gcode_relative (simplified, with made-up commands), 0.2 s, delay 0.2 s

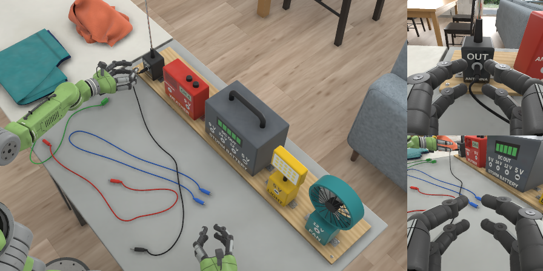R 518 -304 135, 49 83 -27, 86 -51 0, 15, tips 18 -15 146, 18 16 147, -18 15 147, -18 -16 147. L 714 363 89, 97 3 -23, 3 -100 0, 20, tips 18 18 147, 18 -18 147, -18 -18 146, -18 17 147. Base. Camera 182 -676 1331, 36 44 -82, 77 -64 0

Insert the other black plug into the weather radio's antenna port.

T1 G91 G1 X0.0 Y0.0 Z0.0 A0.0 B0.0 C0.0 S15.4
T2 G91 G1 X-8.6 Y-12.7 Z36.8 A-2.0 B-1.4 C1.6 S20.6
